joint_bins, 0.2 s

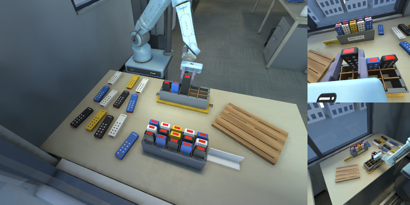R joints -74 34 -13 118 -125 71 -48, 442 399 187, 98 0 -21, 1 -100 4, 39. Torso joints 466. Base. Camera 999 465 624, -61 -26 -75, -33 94 -5

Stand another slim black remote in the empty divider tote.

129 139 129 129 122 131 141 0 128 128 128 128
